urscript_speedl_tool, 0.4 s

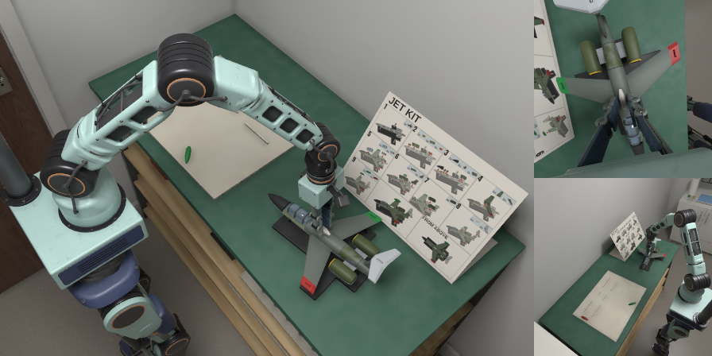R 143 1094 681, 10 99 -9, -69 0 -73, 20. Base. Camera 1203, 0 80 60, 100 0 0

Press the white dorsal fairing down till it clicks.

speedl(in_tool([0.011, -0.004, -0.038, 0.02, -0.01, 0.00]), a=5)
rq_move(218)
set_base([0.000, 0.000, 0.000])
